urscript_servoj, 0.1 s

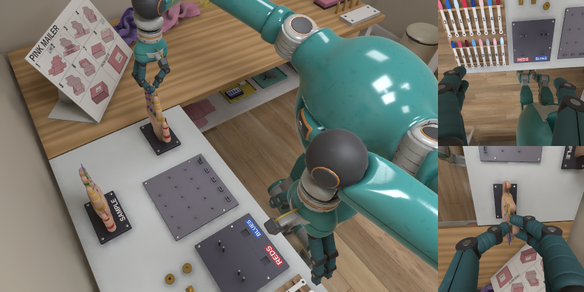R joints 112 89 -65 105 -77 97 -145, 495 -316 235, 11 1 -99, 98 16 11, 1, tips 0 -9 144, 12 6 146, -12 12 145. L joints 127 87 -67 112 -61 107 -30, 411 254 302, 0 0 -100, 0 -100 0, 126, tips 0 75 145, 12 -74 147, -12 -74 147. Torso joints 400. Base. Camera 641 397 851, -28 -55 -79, -90 44 1
servoj([1.9472, 1.5541, -1.1370, 1.8367, -1.3364, 1.6860, -2.5328]) # right
rq_move(252) # right
set_thumb([0.000, -0.009, 0.144]) # right
set_index([0.012, 0.006, 0.146]) # right
set_middle([-0.012, 0.012, 0.145]) # right
servoj([2.2119, 1.5104, -1.1703, 1.9624, -1.0667, 1.8634, -0.5209]) # left
rq_move(0) # left
set_thumb([0.000, 0.075, 0.145]) # left
set_index([0.012, -0.074, 0.147]) # left
set_middle([-0.012, -0.074, 0.147]) # left
set_torso([0.400])
set_base([0.000, 0.000, 0.0000])

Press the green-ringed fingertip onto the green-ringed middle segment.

servoj([1.9333, 1.5559, -1.1400, 1.8434, -1.3410, 1.6723, -2.5264]) # right
rq_move(255) # right
set_thumb([0.000, 0.021, 0.126]) # right
set_index([0.012, -0.015, 0.134]) # right
set_middle([-0.012, -0.024, 0.121]) # right
set_base([0.000, 0.000, 0.0001])
